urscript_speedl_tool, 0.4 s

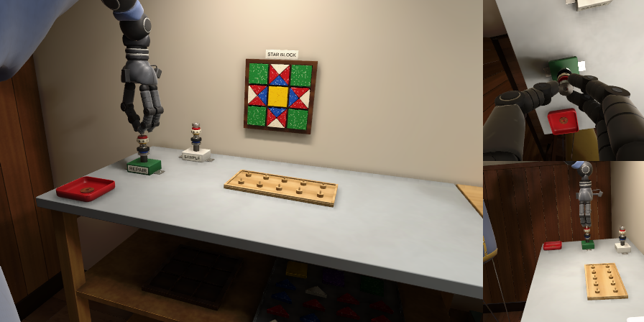R -279 194 906, -1 100 -1, 85 0 -53, 11, tips 0 -17 176, 15 16 178, -15 16 178. Camera 331, 1 31 95, 100 -3 0

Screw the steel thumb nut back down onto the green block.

speedl(in_tool([0.000, 0.001, 0.021, 0.00, 0.00, 0.00]), a=5)
rq_move(255)
set_thumb([0.000, 0.000, 0.000])
set_index([0.000, 0.000, 0.000])
set_middle([0.000, 0.000, 0.000])
